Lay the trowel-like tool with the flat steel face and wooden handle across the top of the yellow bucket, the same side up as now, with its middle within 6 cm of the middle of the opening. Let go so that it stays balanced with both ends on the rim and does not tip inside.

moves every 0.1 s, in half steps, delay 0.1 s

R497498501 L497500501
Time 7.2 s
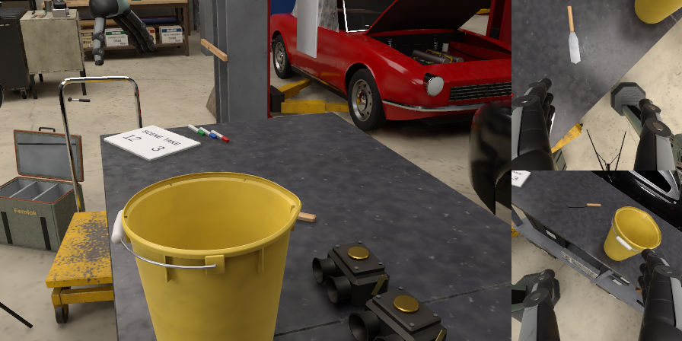C523 R377558425563566541573467440126t500425645i523574647m500574647r477574647e276541355 L421555556525596489445505417126t500576645i523426647m500426647r477426647e348494512

Li500498499r500498499
Li500490495r500490495
L499498504i500486493r500486493
Li500480489r500480489
Li500485491r500485491
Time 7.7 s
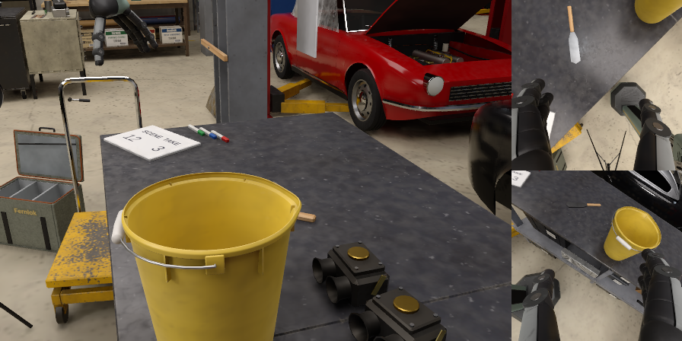C523 R377558425563566541573467440126t500425645i523574647m500574647r477574647e276541355 L421555556525596489445505417126t500576645i523416642m500426647r477416642e348494512

Li500487491r500487491
Li500490492r500490492
hold
hold
L501504503497494501500t500496500i500499499m500504500r500499499
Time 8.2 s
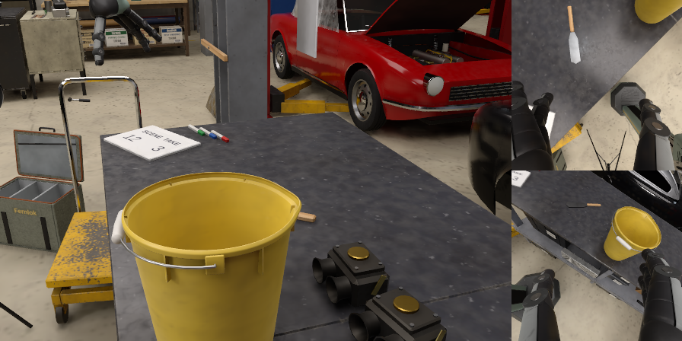C523 R377558425563566541573467440126t500425645i523574647m500574647r477574647e276541355 L421555556525596489445505417126t500576645i523398630m500426647r477398630e348494512

L507508504495482503500t500493500m500508500
L519516506492470504500t500490500m500510500
L528526505488460505500t500489500m500510500
L534534505486452504500t500490500m500510500
L540538507486448504500t500492500m500511500
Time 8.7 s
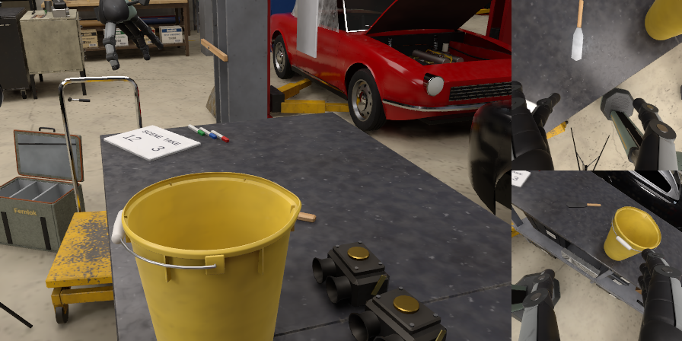C523 R377558425563566541573467440126t500425645i523574647m500574647r477574647e276541355 L426560557525596488468497405109t500564645i523398629m500438647r477398629e351494513

L542540507485448501500t500494500m500511500e528504511
L542542505483450501500t500494500m500511500
L542544505481448500500t500494499m500511500
L544544506482448498500t500493499m500511500
L545544504482450498500t500492499m500511500e548518501
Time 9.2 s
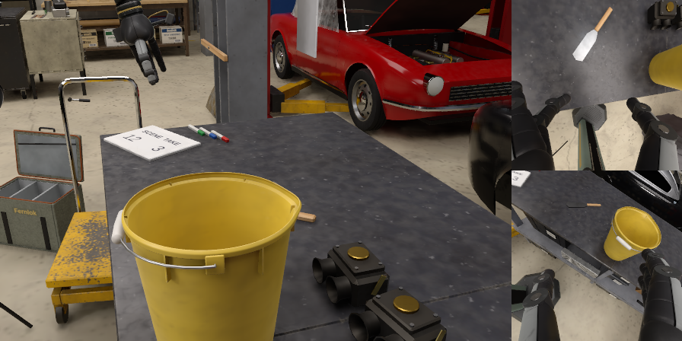C523 R377558425563566541573467440126t500425645i523574647m500574647r477574647e276541355 L438572557529595486517481403083t500555645i523398629m500454647r477398629e360495517

L545546504481450500500t500492500m500512500e551520504
L547548505479450501500t500491500m500512500
L547546505479450500500t500491500m500505500
L544546506479450500500t500491500m500505500
L545546504479452501500t500491500
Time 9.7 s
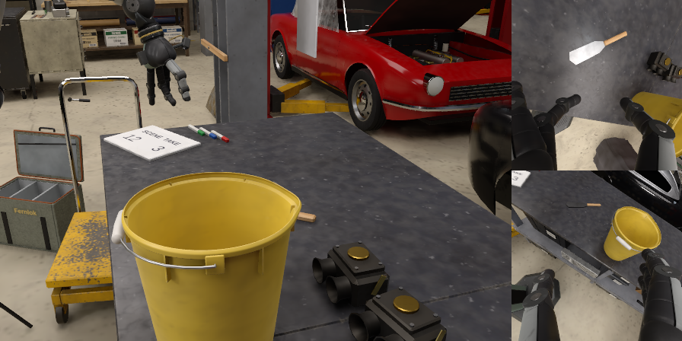C523 R377558425563566541573467440126t500425645i523574647m500574647r477574647e276541355 L450584558535593484555466424060t500545645i523398629m500468647r477398629e371499520

L547548503477452501500t500490500
L549550503477452501500t500499500m500503500
L547550503476452503500t500492499i500503502m500514497r500503502e536516531
L547550503476452503500t500498500i500499500m500500499r500499500e536518533
L547550503476452503500t500495500m500497500e538522531
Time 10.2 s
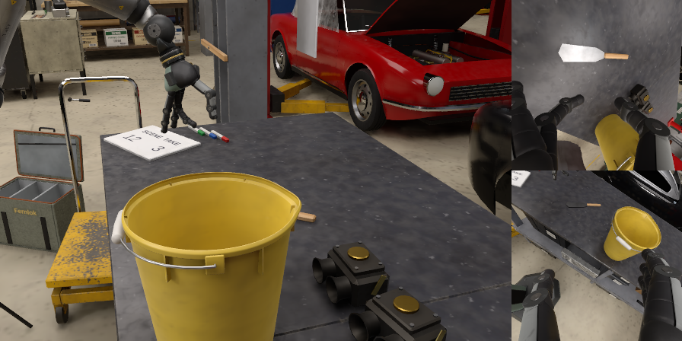C523 R377558425563566541573467440126t500425645i523574647m500574647r477574647e276541355 L464597558540590482582456464046t500537645i523398630m500473647r477398630e382503527

L548550501475452505500t500497500e538526531
L548550501475454505500
L548552501475454505500
L551552500477454507500
L551552500477454507500
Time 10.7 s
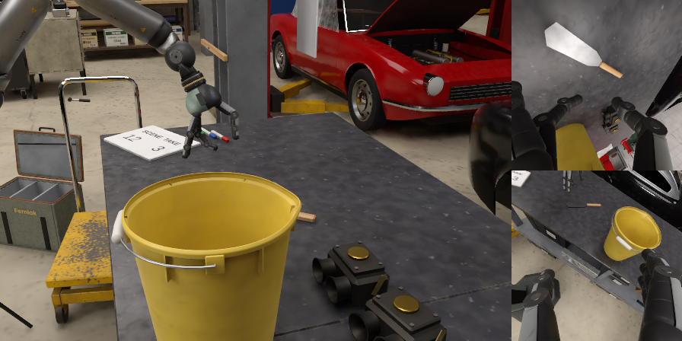C523 R377558425563566541573467440126t500425645i523574647m500574647r477574647e276541355 L479613558544587480589459519044t500532645i523397629m500471647r477397629e392510536

L551552500476454509500
L549552499476454509500e544548521
L549554497476454509500e549560503
R497500501 L550554495476454509500e550568495
L551556493476454509500e548572495
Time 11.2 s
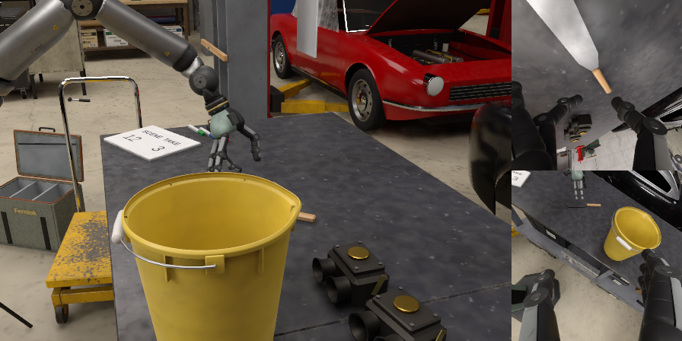C523 R377558425563566541573467440126t500425645i523574647m500574647r477574647e276541355 L494628557545587480574477563044t500532645i523397629m500471647r477397629e404523542

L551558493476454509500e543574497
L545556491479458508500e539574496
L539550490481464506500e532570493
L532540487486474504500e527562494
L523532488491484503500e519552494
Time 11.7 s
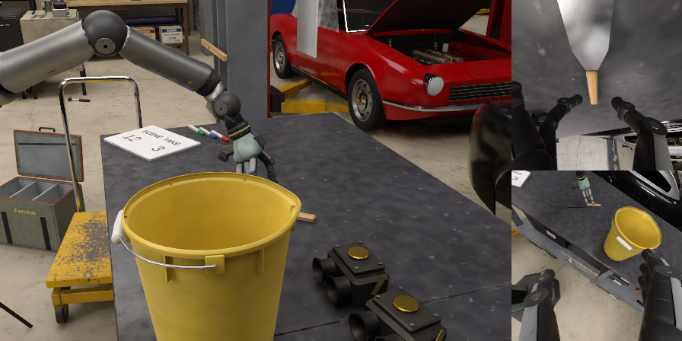C523 R377558425563566541573467440126t500425645i523574647m500574647r477574647e276541355 L507644555545587480546497589044t500532645i523397629m500471647r477397629e414542541

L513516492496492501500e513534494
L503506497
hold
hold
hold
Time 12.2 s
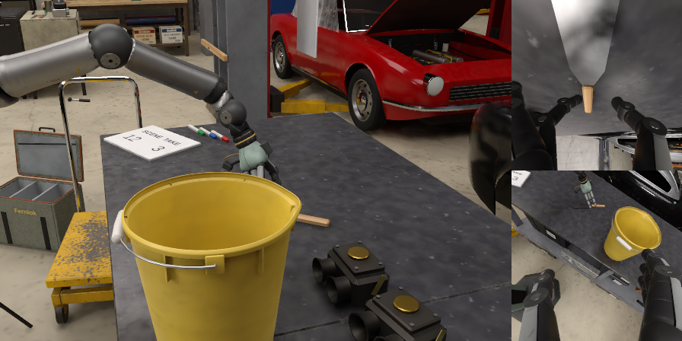C523 R377558425563566541573467440126t500425645i523574647m500574647r477574647e276541355 L510648553545587480541500591044t500532645i523397629m500471647r477397629e417549540

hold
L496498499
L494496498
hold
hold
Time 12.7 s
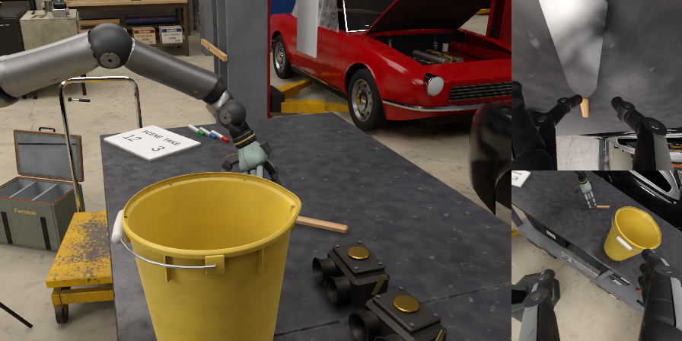C523 R377558425563566541573467440126t500425645i523574647m500574647r477574647e276541355 L510648553545587480541500591044t500532645i523397629m500471647r477397629e417548540

hold
L501496498
L515498486e508524490
L533500469e513546481
L553500452e514564483
L563500441e516580497
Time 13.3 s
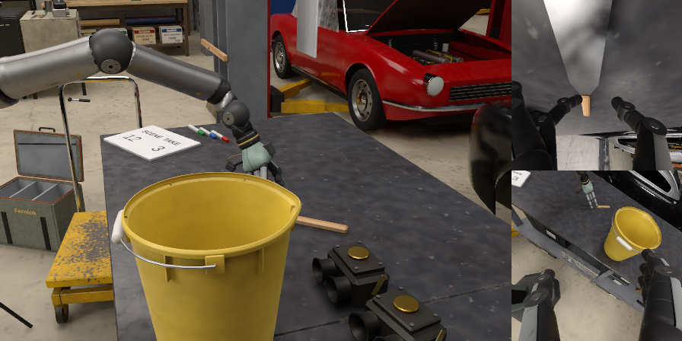C523 R377558425563566541573467440126t500425645i523574647m500574647r477574647e276541355 L513647550545587480541500591044t500532645i523397629m500471647r477397629e418553537

L555500447e513580513
L541502459e509574530
L519498479
hold
hold
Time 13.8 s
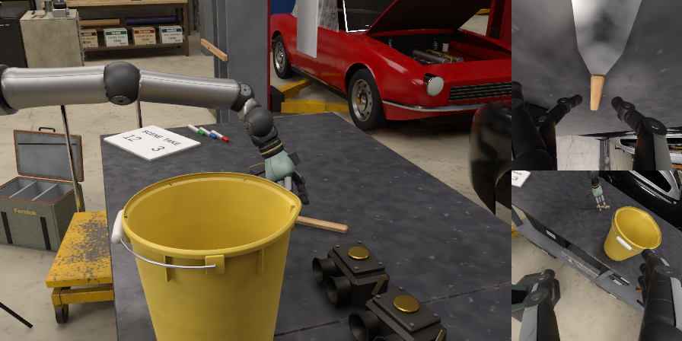C523 R378558425563566541573467440126t500425645i523574647m500574647r477574647e276541355 L527649538545587480541500591044t500532645i523397629m500471647r477397629e421570541

hold
hold
hold
L496500501
L496504501
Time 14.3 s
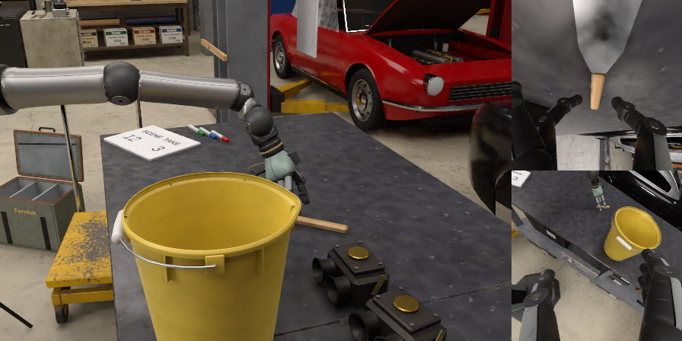C523 R377558425563566541573467440126t500425645i523574647m500574647r477574647e276541355 L527648538545587480541500591044t500532645i523397629m500471647r477397629e421570541

L493508502
L493508502500502500500
L494508500
L493508502
L494508500502500501500t500497500m500503500
